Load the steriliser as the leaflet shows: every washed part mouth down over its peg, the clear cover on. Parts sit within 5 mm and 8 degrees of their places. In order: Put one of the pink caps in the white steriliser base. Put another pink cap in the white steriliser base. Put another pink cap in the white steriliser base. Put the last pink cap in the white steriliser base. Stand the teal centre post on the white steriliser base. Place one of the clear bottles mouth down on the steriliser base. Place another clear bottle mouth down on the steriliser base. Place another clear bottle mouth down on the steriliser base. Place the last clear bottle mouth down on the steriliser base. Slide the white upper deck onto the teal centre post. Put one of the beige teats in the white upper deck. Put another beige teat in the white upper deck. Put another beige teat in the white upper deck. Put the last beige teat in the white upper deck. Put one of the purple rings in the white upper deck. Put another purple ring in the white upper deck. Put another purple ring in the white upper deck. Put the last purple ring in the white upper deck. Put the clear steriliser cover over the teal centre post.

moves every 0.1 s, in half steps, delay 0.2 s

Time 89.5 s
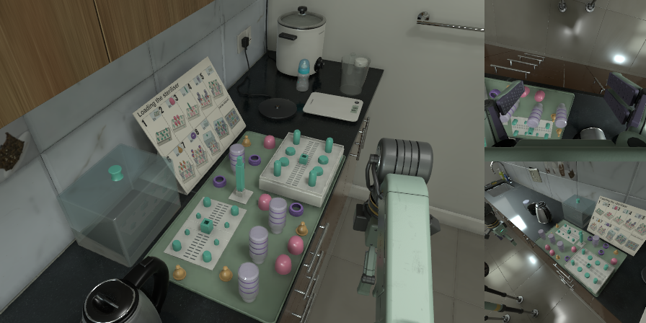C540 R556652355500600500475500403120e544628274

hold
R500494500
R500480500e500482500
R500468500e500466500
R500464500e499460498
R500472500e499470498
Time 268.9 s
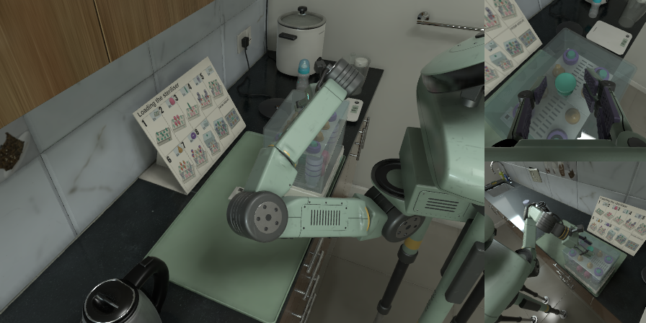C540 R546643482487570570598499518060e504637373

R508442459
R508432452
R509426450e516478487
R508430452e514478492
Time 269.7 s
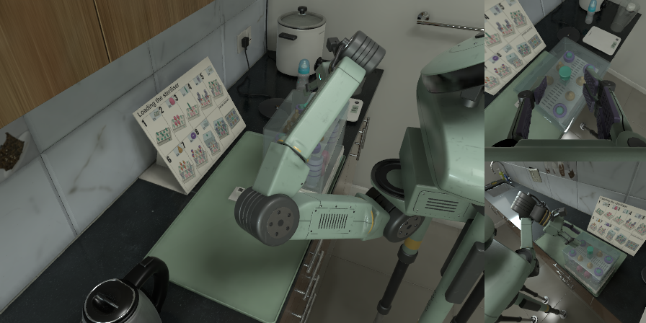C540 R549619465487570570598500518060e509630368

hold
hold
hold
hold
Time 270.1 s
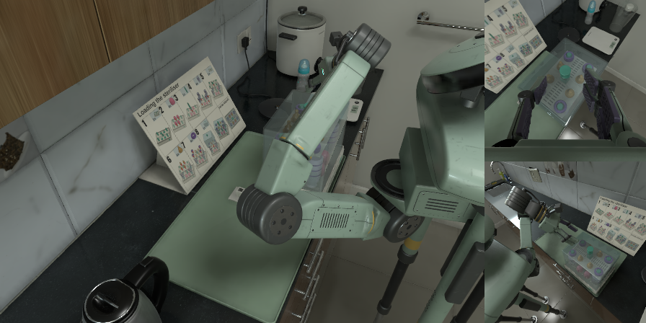C540 R549618464487570570598500518060e509630368

hold
hold
hold
hold
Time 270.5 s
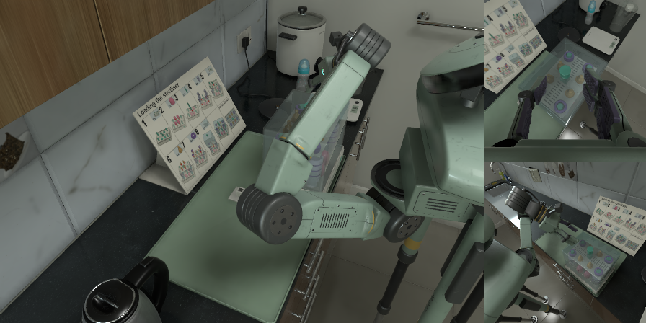C540 R549618464487570570598500518060e509630368

hold
hold
hold
hold
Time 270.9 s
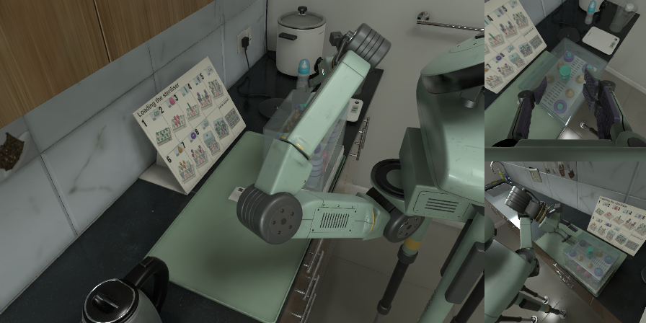C540 R549618464487570570598500518060e509630368

done
